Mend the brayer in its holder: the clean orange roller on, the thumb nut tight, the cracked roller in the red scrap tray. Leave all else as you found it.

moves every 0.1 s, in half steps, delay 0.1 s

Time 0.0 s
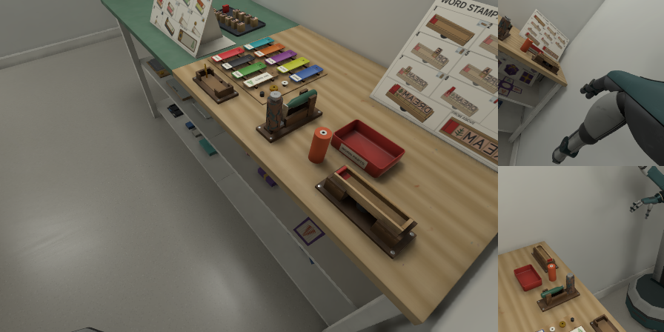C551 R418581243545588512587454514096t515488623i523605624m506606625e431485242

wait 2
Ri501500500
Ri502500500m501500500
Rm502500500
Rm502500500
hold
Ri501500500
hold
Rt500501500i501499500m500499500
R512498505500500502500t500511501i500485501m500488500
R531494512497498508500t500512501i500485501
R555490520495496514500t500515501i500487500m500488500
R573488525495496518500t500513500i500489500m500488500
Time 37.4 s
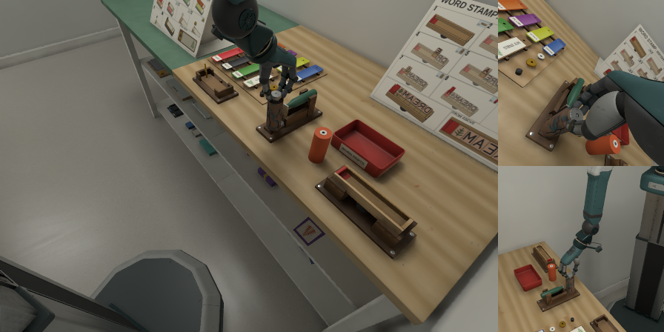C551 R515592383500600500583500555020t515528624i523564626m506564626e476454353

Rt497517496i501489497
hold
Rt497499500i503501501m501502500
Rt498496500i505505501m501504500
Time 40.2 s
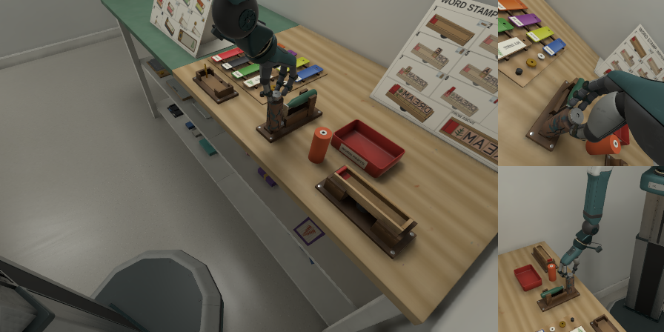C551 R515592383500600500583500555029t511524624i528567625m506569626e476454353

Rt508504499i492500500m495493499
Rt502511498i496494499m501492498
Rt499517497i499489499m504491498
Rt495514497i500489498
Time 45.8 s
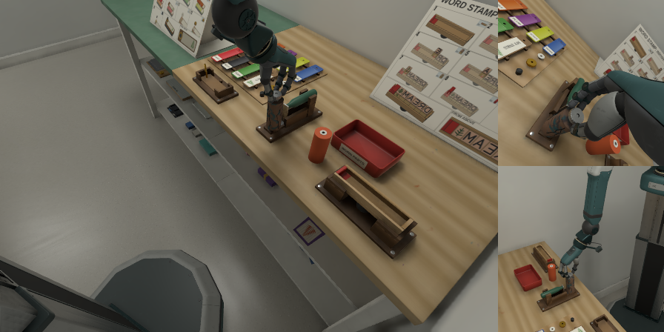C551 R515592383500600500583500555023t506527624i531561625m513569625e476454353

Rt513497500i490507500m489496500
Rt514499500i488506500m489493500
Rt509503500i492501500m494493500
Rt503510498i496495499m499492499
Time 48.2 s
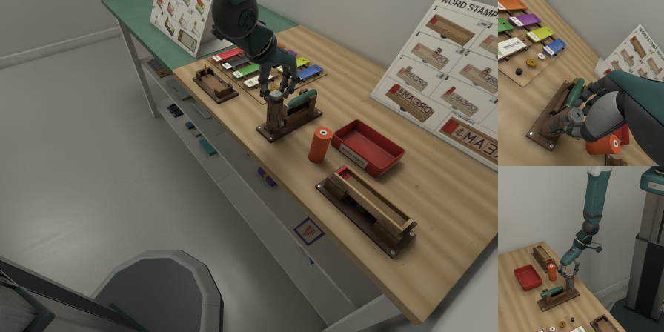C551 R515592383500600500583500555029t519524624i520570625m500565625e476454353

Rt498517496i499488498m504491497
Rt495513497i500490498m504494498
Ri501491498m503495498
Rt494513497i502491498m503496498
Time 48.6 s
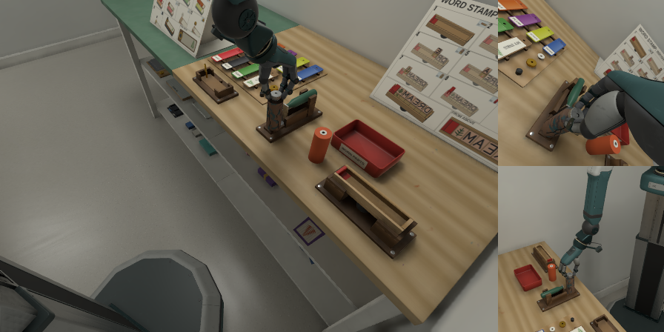C551 R515592383500600500583500555018t520529624i518565625m502560625e476454353

Rt494514496i503491498m504496498
Rt494514496i504490498m504496498
Rt495515496m505495497
Rt496516496i502490498m504495497
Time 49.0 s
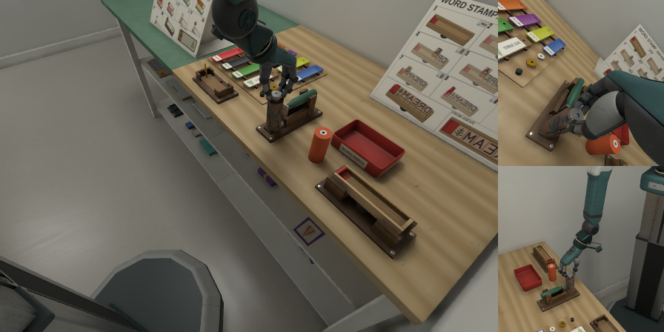C551 R515592383500600500583500555020t515529624i522564625m506564626e476454353

Ri501490498m503494497
Rt499517496i501490498
Rt498500500i504500500m502501500
Rt498497500i505503500m501504500
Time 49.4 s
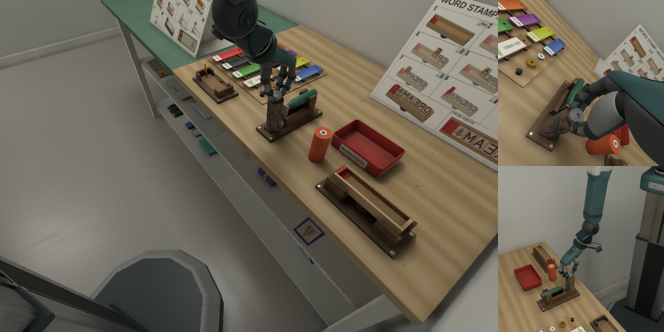C551 R515592383500600500583500555018t508530624i527559625m512566626e476454353

Rt499496500i504505500m500505500
Rt502496500i500506500m496503499
Rt508496500i494507500m491499500
Rt513497500i489507500m488495500
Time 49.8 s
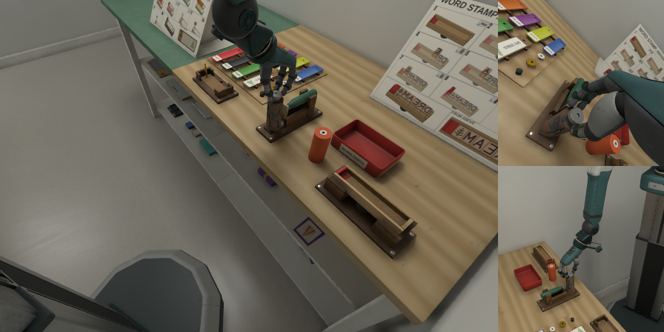C551 R515592383500600500583500555026t506526624i532563625m512570625e476454353

Rt513499500i489505500m490493500
Rt508504499i492500499m495493499
Rt502511498i496494499m501492498
Rt499517497i499489499m504491498
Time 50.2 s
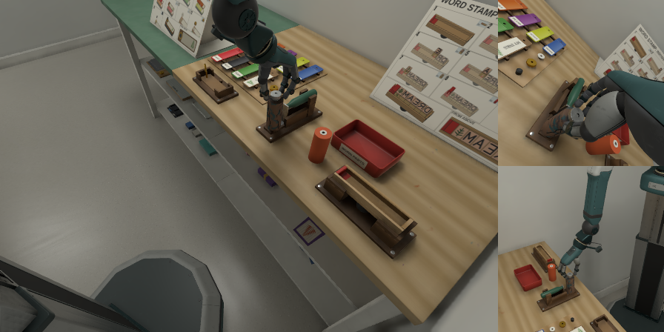C551 R515592383500600500583500555025t521525624i519569625m499563625e476454353

Rt495514497i500489498
hold
Rt495513497i501491498m502495498
Ri502491498m503496498
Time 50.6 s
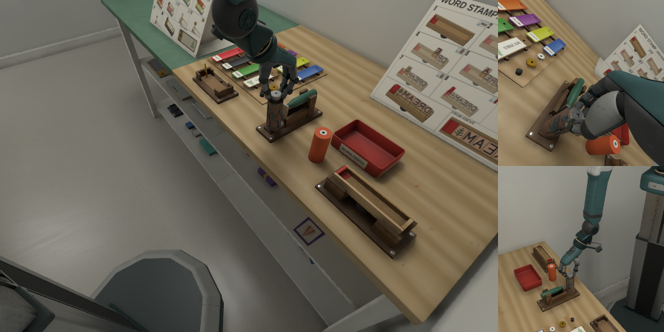C551 R515592383500600500583500555019t519529624i518565625m502561625e476454353

Rt495514496i503491498m504496498
Rt495514496i503490498
Rt495515496m503496498
Ri501490497m503495497
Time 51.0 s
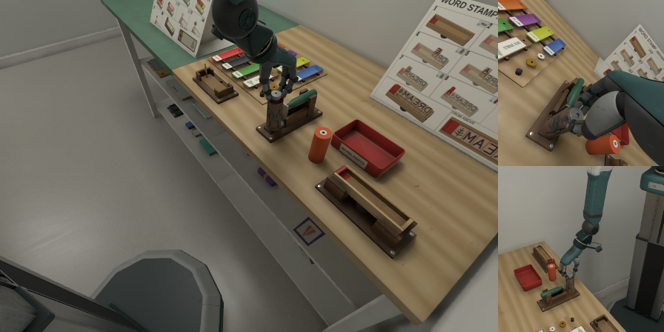C551 R515592383500600500583500555020t516528624i522564625m505563626e476454352

Rt497516496i501490497m503495497
Rt498500500i503499500m502501499
Rt499497500i503503500m500502499
Rt499495500i503505500m498504500
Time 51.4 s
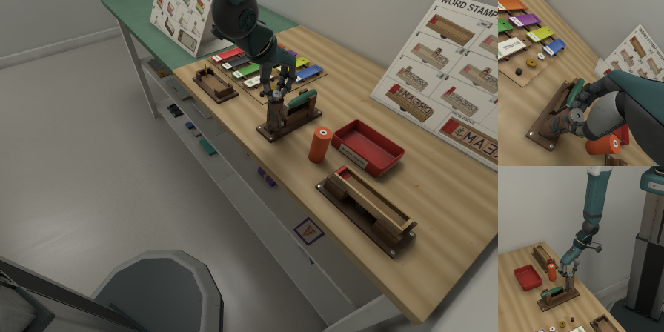C551 R515592383500600500583500555021t511528624i526561625m510566626e476454353

Rt501496500i501505500m497502500
Rt504497500i497505500m494500500
Rt509499500i493504500m492497500
Rt510500500i491503500m492495500
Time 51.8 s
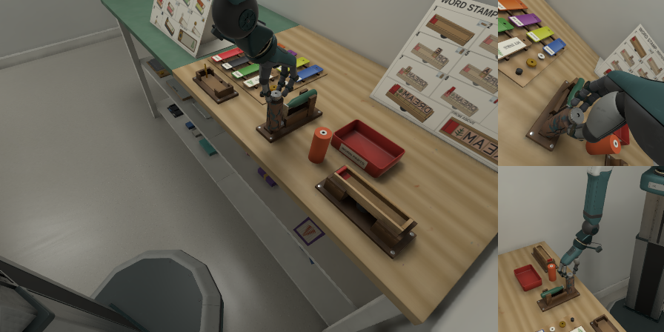C551 R515592383500600500583500555030t512523624i528567625m506569625e476454353

Rt507503500i493501500m495495500
Rt502509499i496496500m500493499
Rt499515497i499490499m503491498
Rt498517496i500488498m504491497
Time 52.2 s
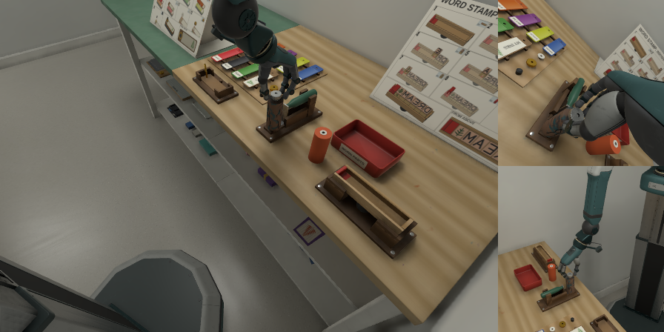C551 R515592383500600500583500555022t521528624i518568625m500562625e476454353

Rt495513497m503494499
hold
Ri501491498m502495498
hold
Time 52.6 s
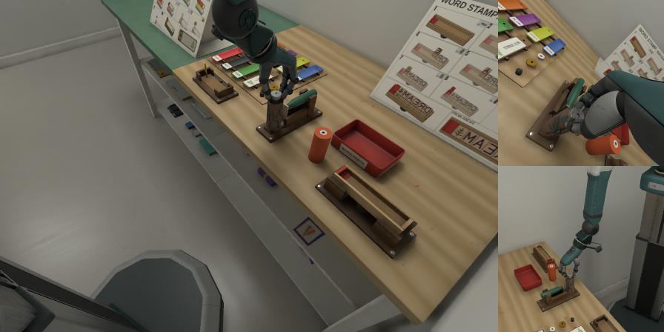C551 R515592383500600500583500555019t519529624i518565625m502561626e476454353

Rt496513496m502495497
Ri501492497
Rm502494498
Ri501492498m502494498
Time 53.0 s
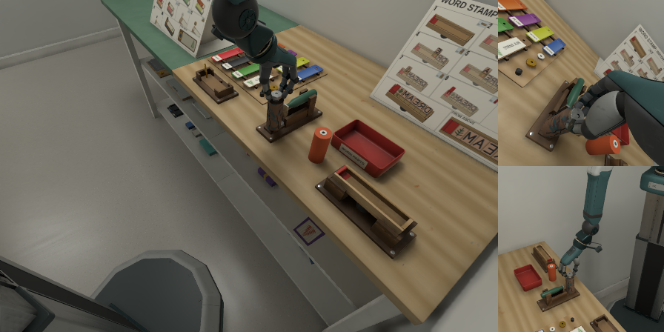C551 R515592383500600500583500555020t517528624i519564625m503563626e476454353

hold
Rt501511497i500495499
Rt502502499i501501500m498499499
Rt502495500i502505500m497502499
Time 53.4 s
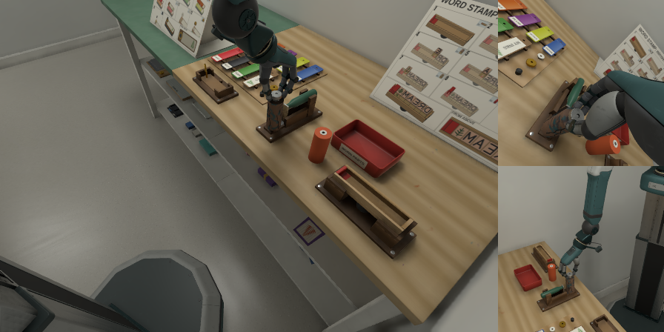C551 R515592383500600500583500555020t516528624i520564625m504563626e476454352

Ri502505500m497503499
Rt499496500i502503500m499503500
Rt498498500i502501500m501503500
Rt497499500i503500500m502502500
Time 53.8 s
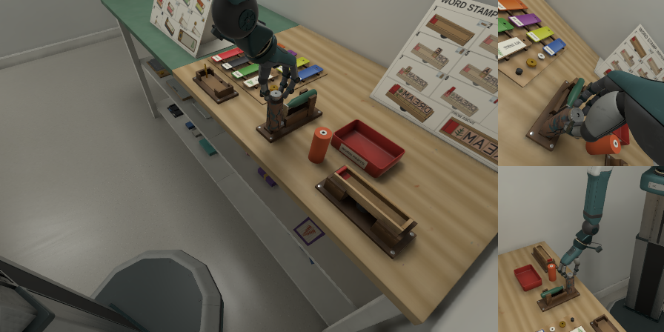C551 R515592383500600500583500555029t518524624i523569625m501566625e476454353

Rt501500500i499500500m500499500
Rt499500500i499501500m501501500
Ri499502500m503503500
Rm503504500
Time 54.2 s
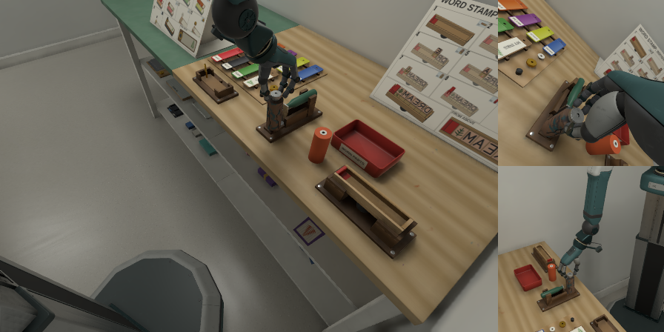C551 R515592383500600500583500555030t516523624i523569625m503567625e476454353

Rt499501500i501500500m503502500
R500496498
hold
hold
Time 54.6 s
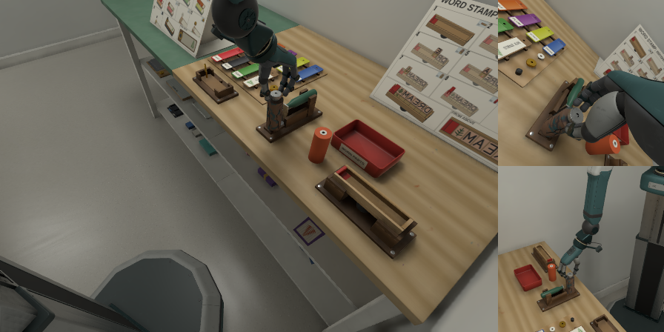C551 R515592383500600500583500555031t515524624i524570625m506570625e476454352

hold
Rt500505500i500495500m500495500
hold
Ri500495500m500495500
Rt500499500i500495500m500495500
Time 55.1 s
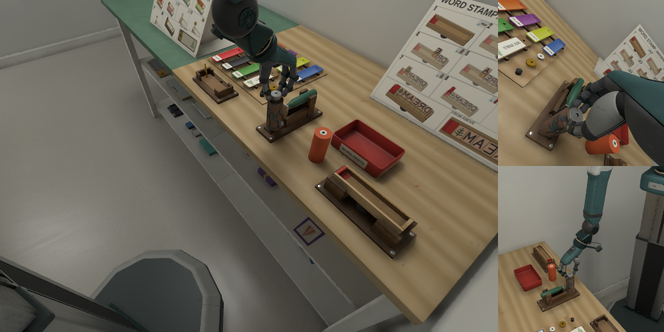C551 R515592383500600500583500555024t515527624i524566625m507566625e476454352

R500498500t500502500i500499500m500499500
Rt501507498i499497499m500498499
Rt501514497i499496498m500496498
Rt501514496i499494498m499495497
Ri499493498m499494497
Rt501513497
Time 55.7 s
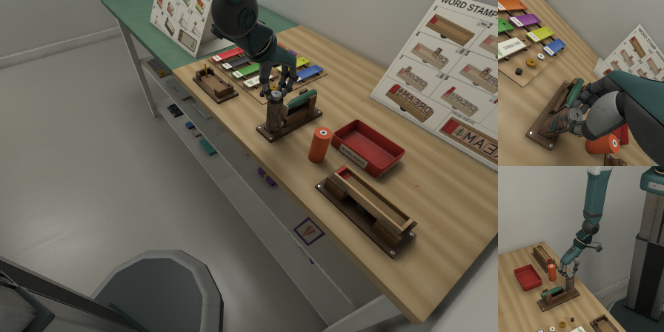C551 R515592383500600500583500555021t515529624i524565625m506565625e475453352

hold
hold
Rt501511497i499494498m500494498
Rt501508498i499495499m500495499
hold
hold
Rt501509498
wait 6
Rm500496499
Rt500497500i502503500m498503500
Rt500495500i502504500m497504500
Rt502496500i500505500m496503500
Rt505498500i497504500m495500500
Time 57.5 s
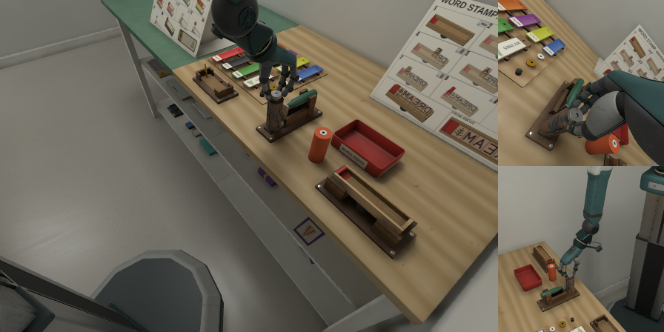C551 R515592383500600500583500555026t515526624i525566625m504567625e475453352

Rt507500500i495503500m495497500
Rt506502500i495501500m497496500
Rt502506499i496497499m500495499
Rt499512498i498492499m503492498
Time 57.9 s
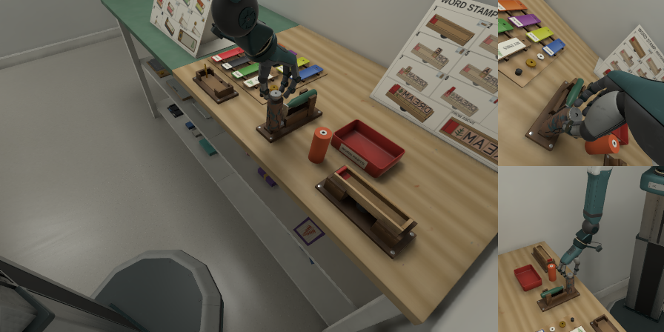C551 R515592383500600500583500555029t521524624i521571625m499566626e475453352

Rt497516497i499489499m504491498
Rt494513498i500490499m503494499
Rt494512497m503496499
Ri502490497m503497498
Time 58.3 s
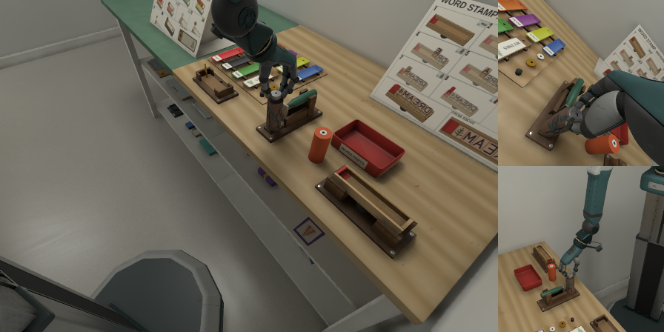C551 R515591383500600500583500555018t520530624i519566626m501560625e475453352

Rt494513496i503490497m504497498
Rt494514496i503490498m504497498
Rt495515496i503489498m504496498
Rt496515496i502489498m504496498
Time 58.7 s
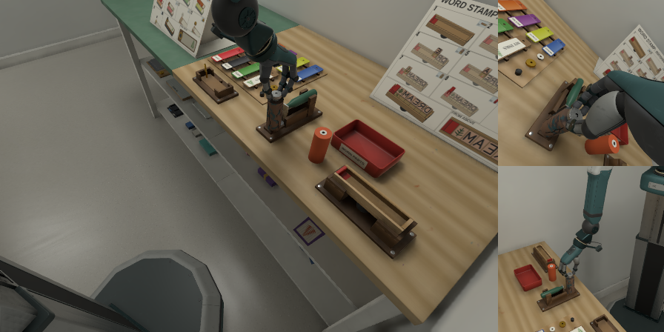C551 R515591383500600500583500555020t515529625i523564625m505564626e475453352

R500502500t497516496i501489498m504495498
Ri500489498
Rt498500500i503499500m502502500
Rt498497500i504502500m501504500
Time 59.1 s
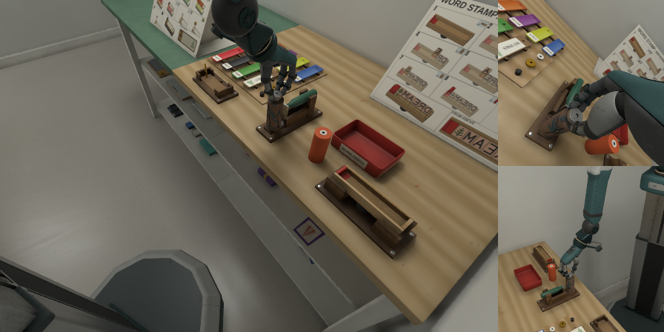C551 R515591383500600500583500555018t508530624i528560626m512566626e475453352

Rt498496500i504503500m501505500
Rt501496500i501504500m498503500
Rt507496500i496507500m492500500
Rt513498500i491508500m488496500
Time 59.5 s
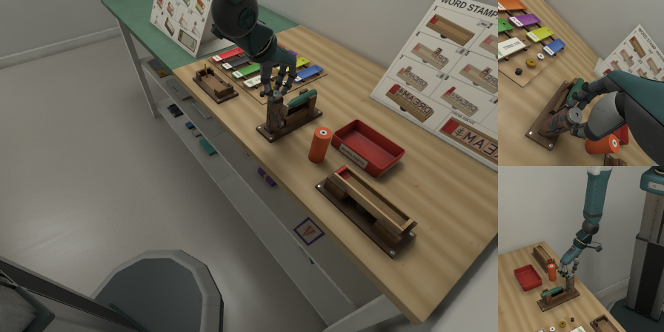C551 R515592383500600500583500555025t506526624i532562626m512571626e476453352

Rt514500500i489507500m488494500
Rt509503499i491502499m493494499
Rt503509499i495495499m499492499
Rt499515497i498490498m504491497
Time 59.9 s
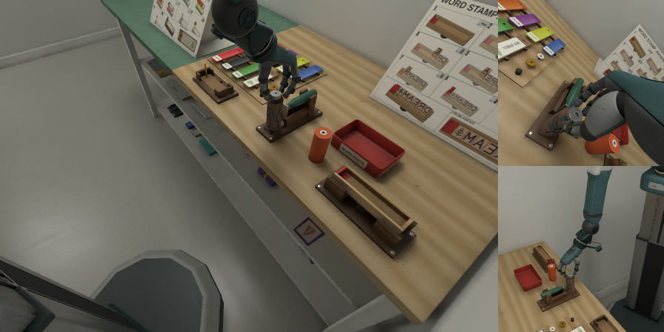C551 R515592383500600500583500555028t521525624i521570626m499565626e476453352

Rt498516497i499489499m504491498
Rt494512497i500490498m503495499
Rt494512497i501490498m503497499
Rt494513496i503490497m503497498
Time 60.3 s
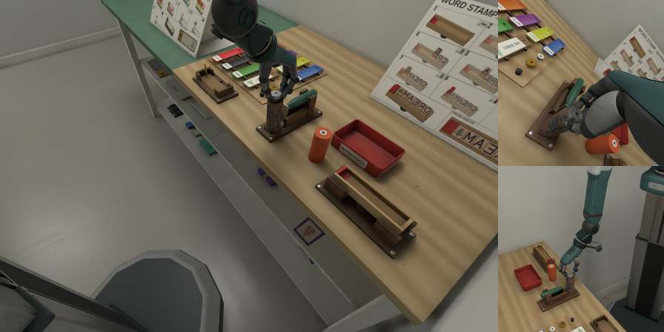C551 R515592383500600500583500555019t520529624i518566626m501560625e476453352

Rt494514496i504489497m504497497
Rm505497498
Rt496515496i503488498m505496498
Rt497516496m504495498
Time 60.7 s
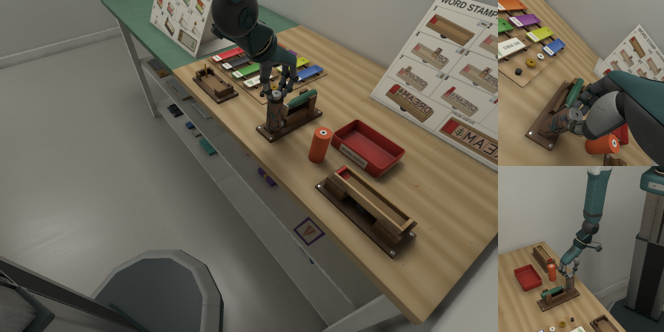C551 R515592383500600500583500555020t512529624i524564625m507565626e476453352

Ri501489498m503495498
hold
Rt499498501i504501500m502503500
Rt499495501i505503500m501505500
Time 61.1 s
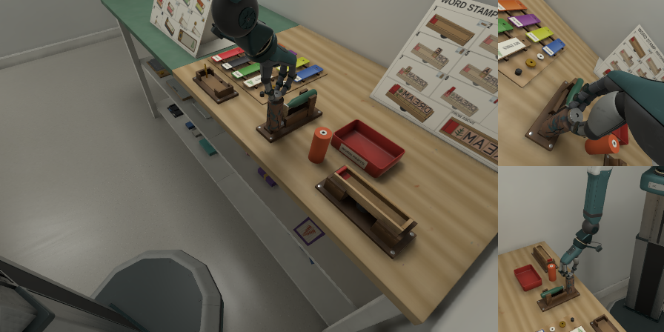C551 R515592383500600500583500555017t507530624i529559625m512566626e476453352

Rt500495500i503504500m499505500
Rt505495500i498506500m494502500
Rt511497500i492508500m489498500
Rt515499500i489508500m487494500
